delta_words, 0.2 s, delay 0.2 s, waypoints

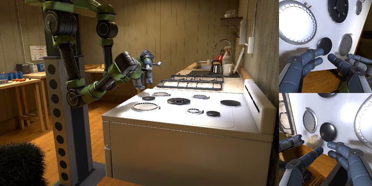R 6 198 1058, 23 78 58, -24 62 -75, 8, tips 0 -13 145, 12 12 146, -12 12 146. L 52 198 1174, 4 79 -61, -9 -61 -79, 9, tips 0 13 145, 12 -12 146, -12 -12 146. Base. Camera 1205, -1 22 97, 100 3 0

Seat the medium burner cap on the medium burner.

R right 27 down 7 away 5 tipaway 1 ccw 2 tipleft 2 open 1t500500500i500501500m500501500 L left 6 down 7 near 18 ccw 5 tipleft 5 close 1t500499500i500500500m500500500 B500500500
